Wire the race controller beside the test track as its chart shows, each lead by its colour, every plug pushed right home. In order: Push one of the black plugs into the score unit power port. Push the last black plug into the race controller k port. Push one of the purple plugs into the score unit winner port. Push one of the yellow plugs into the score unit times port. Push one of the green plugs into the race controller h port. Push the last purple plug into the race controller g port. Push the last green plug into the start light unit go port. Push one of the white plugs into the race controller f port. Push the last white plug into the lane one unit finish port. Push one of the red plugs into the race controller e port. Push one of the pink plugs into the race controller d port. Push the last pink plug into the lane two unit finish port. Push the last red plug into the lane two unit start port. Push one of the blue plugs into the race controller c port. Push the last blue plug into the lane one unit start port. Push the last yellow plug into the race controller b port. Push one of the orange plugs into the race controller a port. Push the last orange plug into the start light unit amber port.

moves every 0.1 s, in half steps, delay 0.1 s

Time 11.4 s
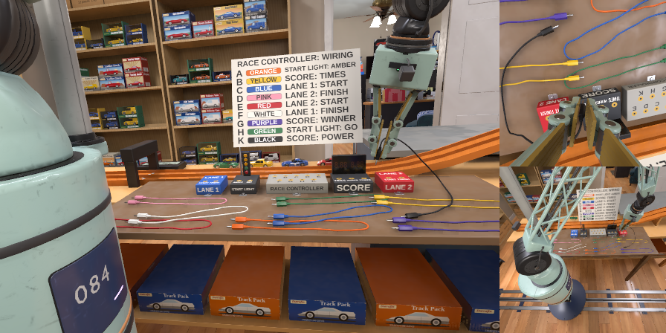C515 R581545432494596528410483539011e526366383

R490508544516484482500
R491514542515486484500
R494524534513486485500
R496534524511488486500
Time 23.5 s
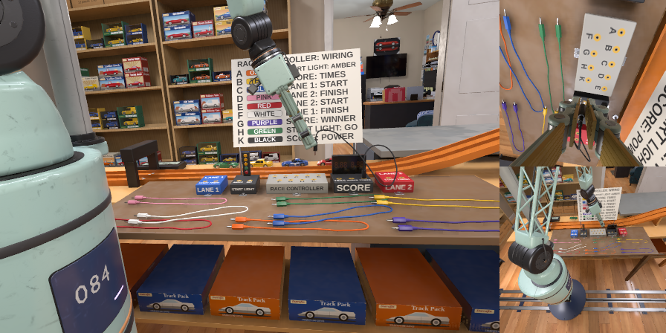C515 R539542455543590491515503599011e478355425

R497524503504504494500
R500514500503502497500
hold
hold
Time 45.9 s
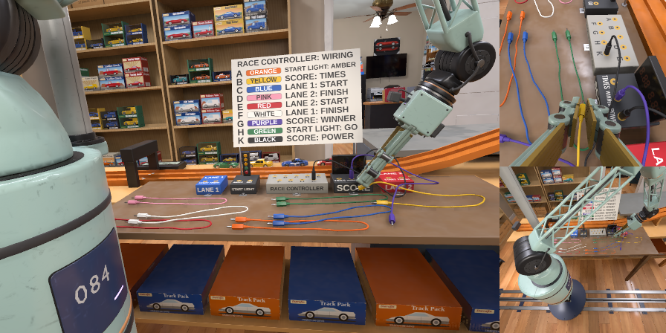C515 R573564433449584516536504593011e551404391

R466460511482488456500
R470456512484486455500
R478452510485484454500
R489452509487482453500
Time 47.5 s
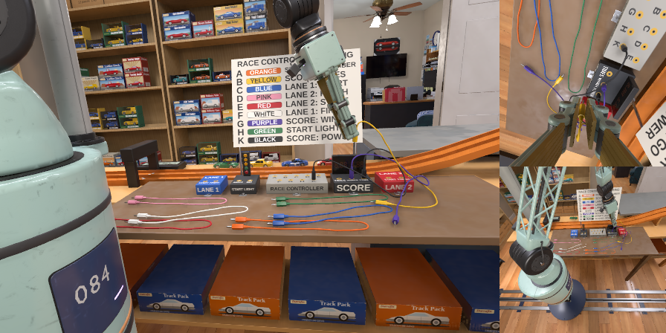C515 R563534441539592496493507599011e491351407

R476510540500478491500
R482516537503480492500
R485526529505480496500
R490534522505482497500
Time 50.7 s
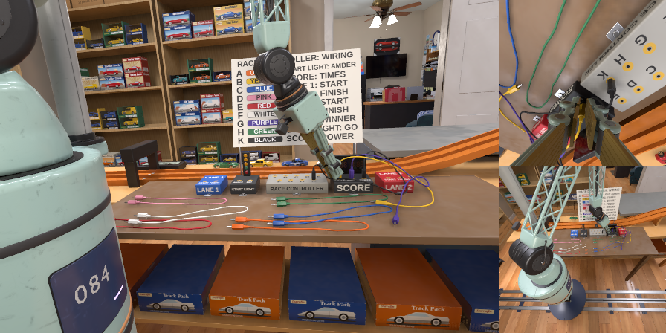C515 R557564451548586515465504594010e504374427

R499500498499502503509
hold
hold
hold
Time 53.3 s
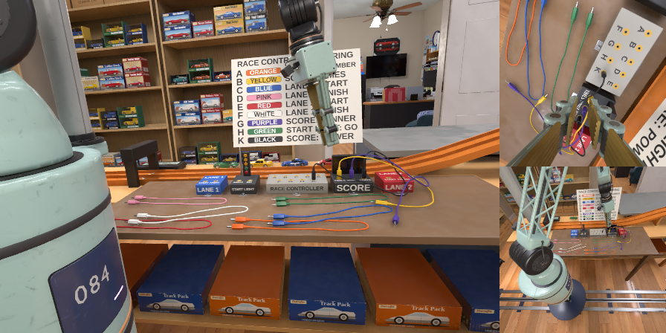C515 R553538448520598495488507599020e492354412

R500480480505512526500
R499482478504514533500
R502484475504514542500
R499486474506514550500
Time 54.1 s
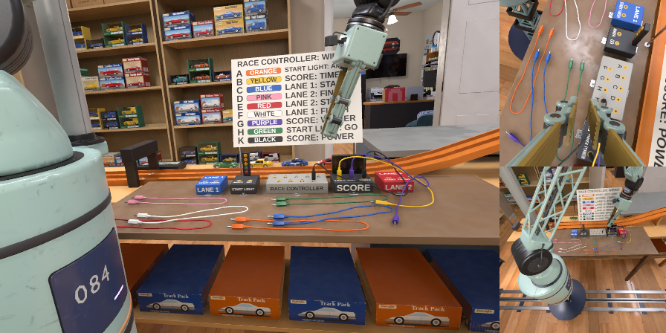C515 R552531440462592501503500600020e514363399

R489506476503502558500
R494506477504502557500
R494506477503500554500
R495506480502500543500
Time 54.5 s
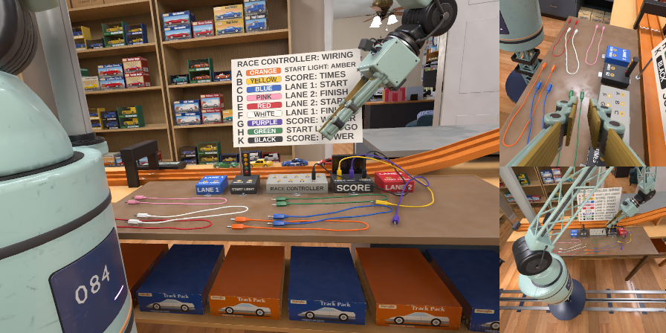C515 R550532435429571504505499600020e535383397

R494508487500498529500
R495504489499498518500
hold
hold
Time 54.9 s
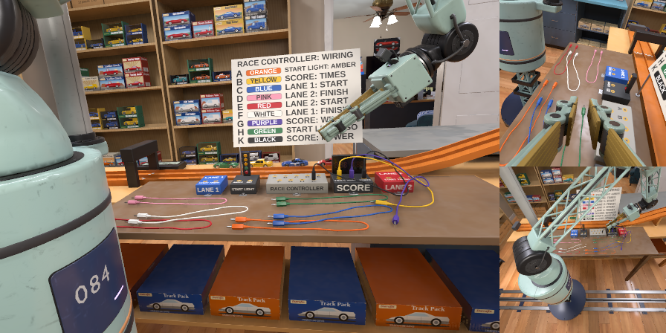C515 R549532433418556503504499600020e545398397

hold
hold
hold
hold
B493500500
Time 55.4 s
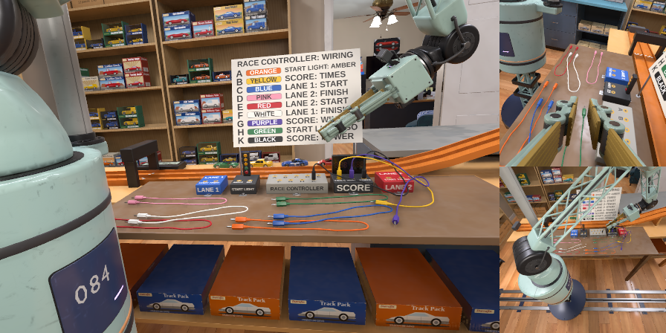C515 R549533433417556503504500600020e546399397

B479500500
B464500500
B455500501
B454500501
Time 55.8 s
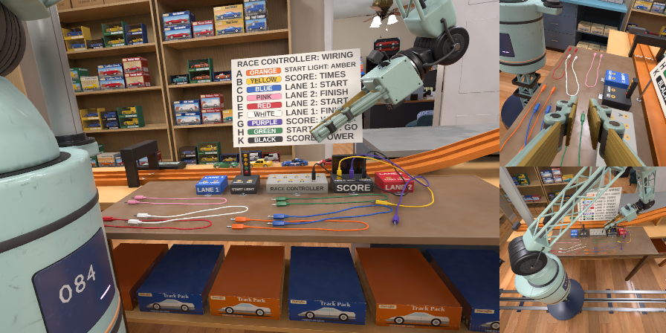C515 R542533434417556503504500600020e538399398

B461500500
B474500500
B489500500
hold
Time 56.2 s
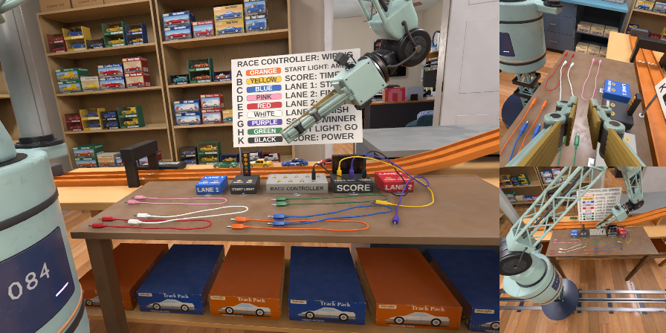C515 R524532438417556503503500600020e521399402

hold
hold
hold
hold
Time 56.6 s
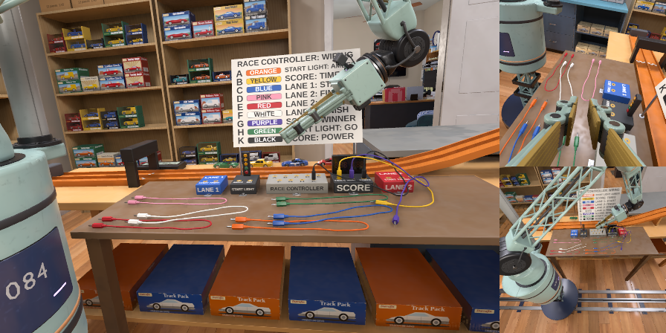C515 R525533438417556503504500600020e521399402

R500514500
R500530500
R502558499
R501578497
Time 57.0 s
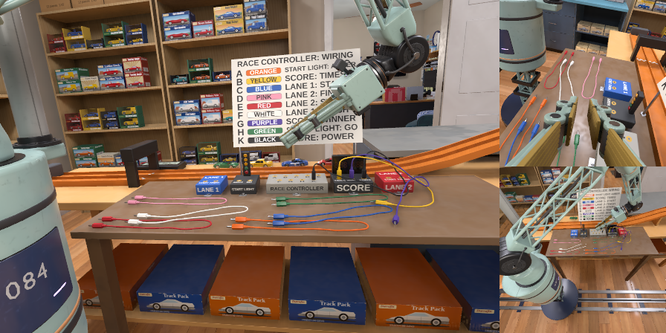C515 R525537438417556503503500600020e522401402

R499594498
R500596500
R500584500
R500566500
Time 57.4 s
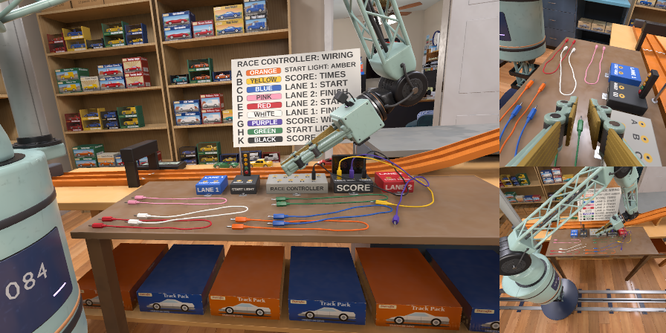C515 R525557437416555503503500600020e528415405

R500540500
R500522500
R500510500
hold
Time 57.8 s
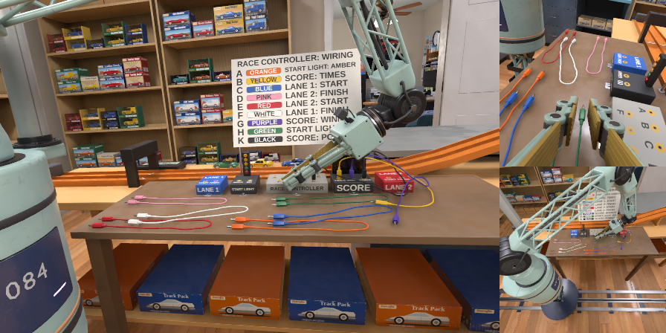C515 R525565437417555503503500600020e531423406

hold
hold
hold
R496506502
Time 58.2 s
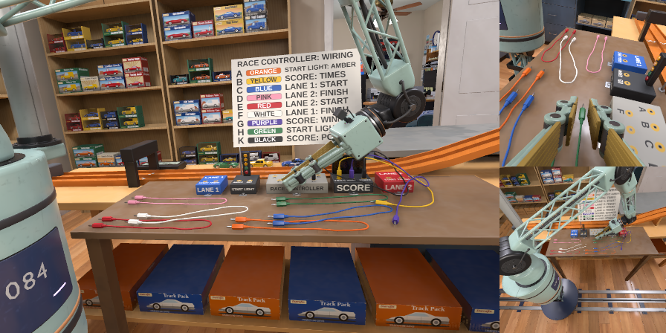C515 R525565437417556503504500600020e531423406

R494512501
R490522502
R488526503500502500500
R490526502
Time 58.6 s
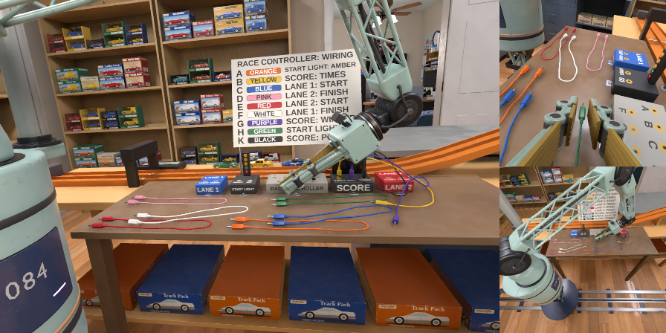C515 R523569438417556503504500600020e531424407

R493522499
R496516500
R498510501500500500480
R500504500
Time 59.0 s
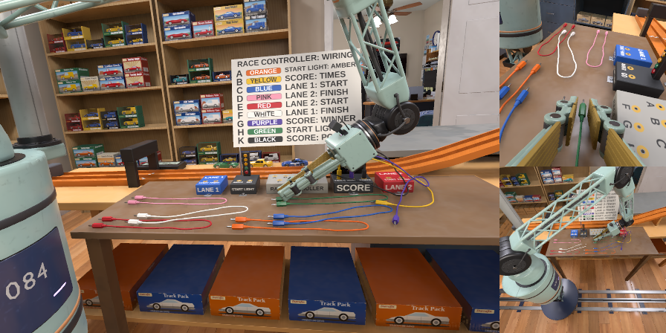C515 R521573438417556504504500600020e532427407

hold
hold
hold
hold
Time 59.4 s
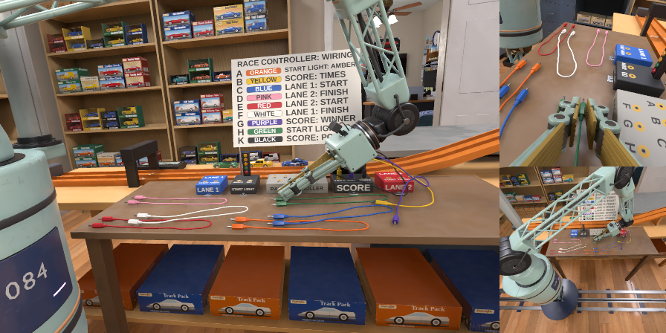C515 R521573438417556504504500600011e532428407

R500500500499500498500
R500496500497500495500
R498490501497500488500
R496478500496498478500
R494466501494498468500
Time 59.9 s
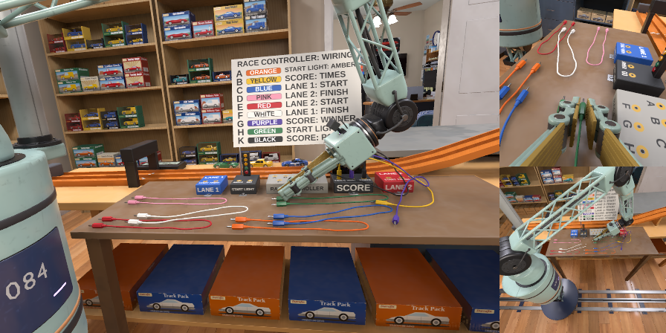C515 R521572438419559503505501600011e531424408

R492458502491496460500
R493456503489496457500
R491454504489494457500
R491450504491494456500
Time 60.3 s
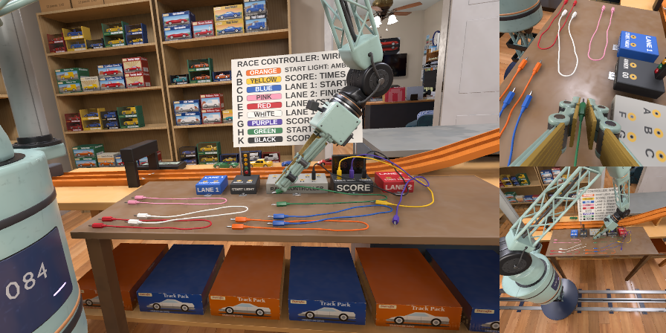C515 R520565438437578499504505600011e517399409

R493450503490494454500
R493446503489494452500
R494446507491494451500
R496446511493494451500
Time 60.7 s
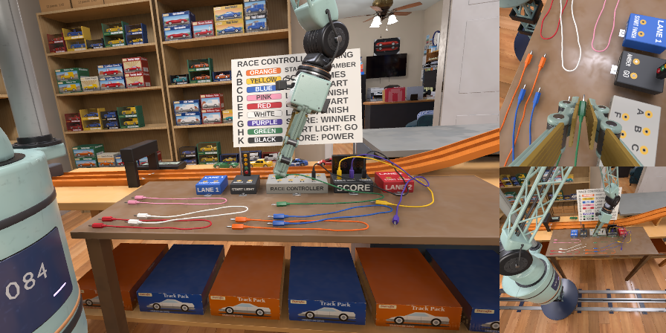C515 R518554439467594493503509600013e495373411

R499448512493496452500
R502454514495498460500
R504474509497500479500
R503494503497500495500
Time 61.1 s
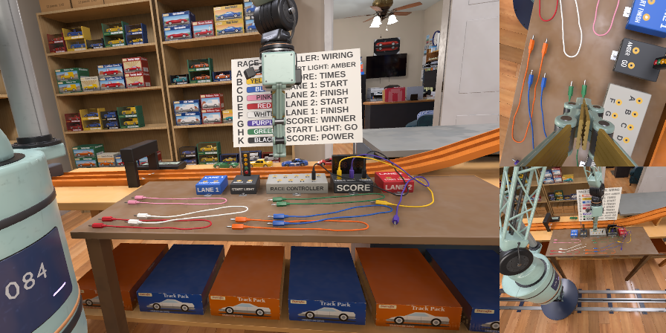C515 R517543441500599490504510599000e473356412

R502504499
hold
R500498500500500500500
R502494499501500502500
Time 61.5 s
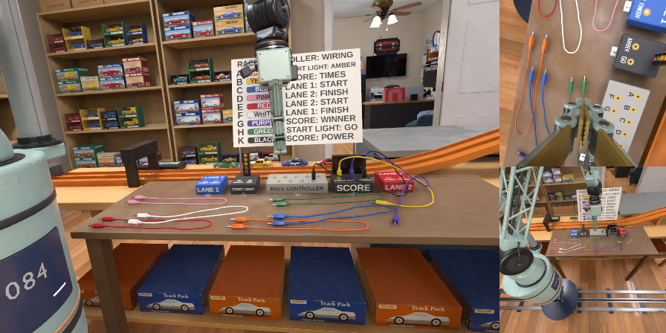C515 R518542441503599489505511599000e472355413

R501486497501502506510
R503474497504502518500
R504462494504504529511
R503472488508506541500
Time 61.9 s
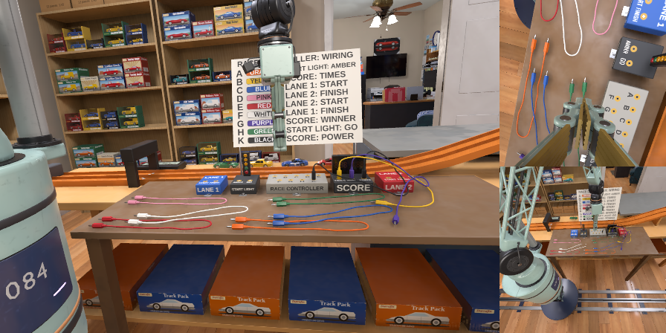C515 R518539441497599490505510599005e473354410

R500496485511506548503
R501528484513506551500
R504550489512506550506
R506562495511506548500
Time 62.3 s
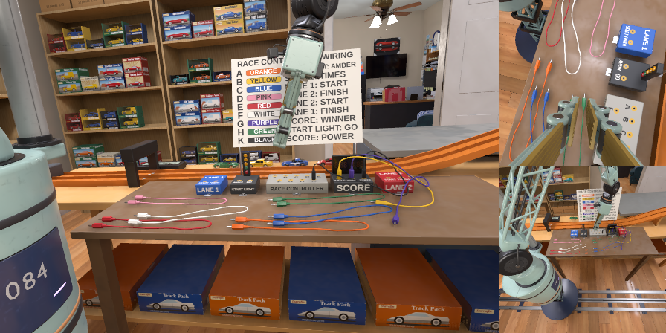C515 R518537438467594496506506600014e488362404

R506560495509506544500
R506558495508508542500
R507556497509508540500
R507556497509506538500
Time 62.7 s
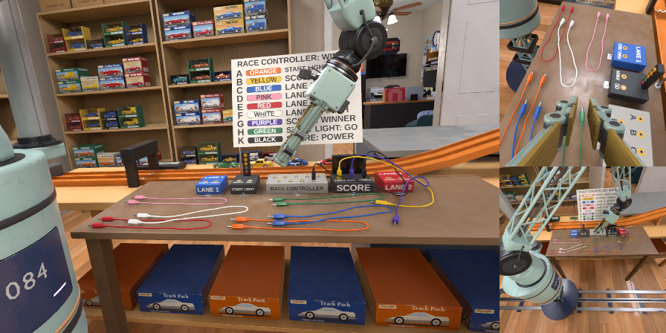C515 R520549437438579503509503600020e511387404

R507554497509506538500
R506554499509506538500
R505546497510506535500
R502532499507506525500
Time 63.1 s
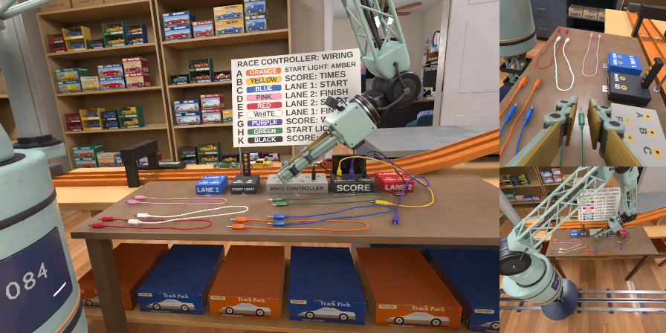C515 R522561436419558509512502599020e529414402

R501518497504504514500
hold
R500504500
hold
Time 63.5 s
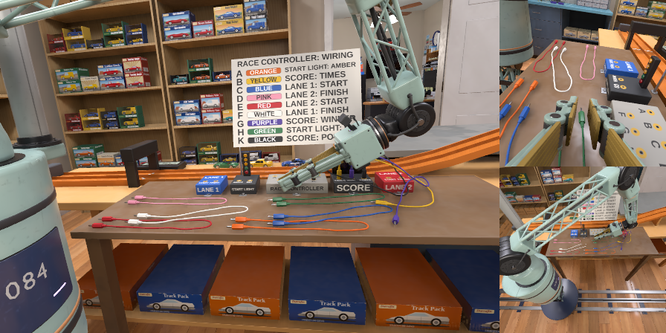C515 R522565436413547512514500599020e535428401

hold
R496506502
R493512503
R489522505
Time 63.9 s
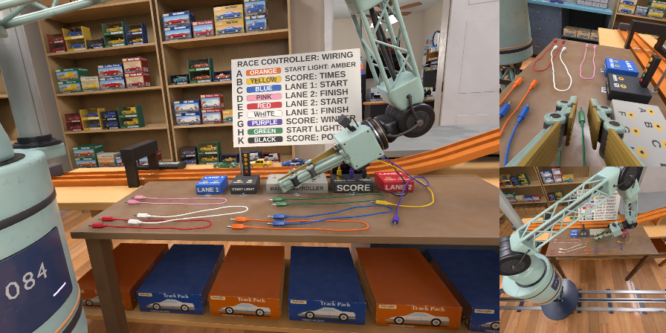C515 R522566436413547513514500599020e535428401

R487526506
R488526503
R494522501
R498516501
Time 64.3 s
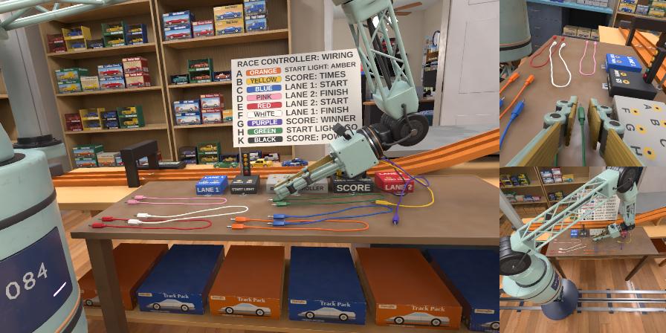C515 R519571437413547512514500599020e535431403

R498510501
R498504501
hold
hold
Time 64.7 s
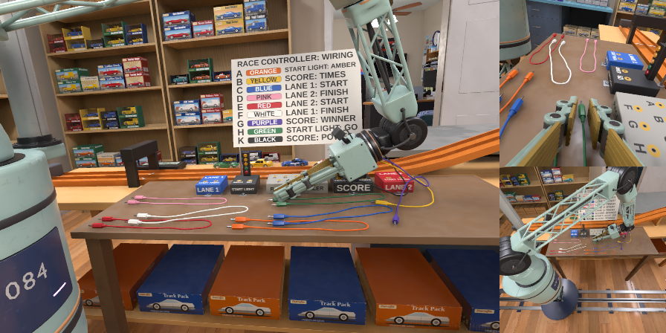C515 R519573437413547513514500599020e536433403

R500500500500500500480
hold
hold
hold
hold
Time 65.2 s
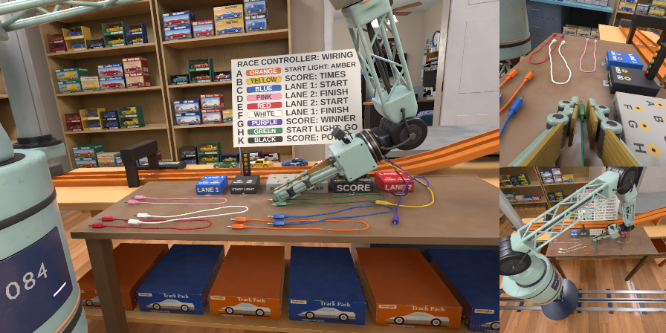C515 R519573437413547513514500599012e536433403

hold
hold
hold
R500494500498500496500
R498488501498500490500
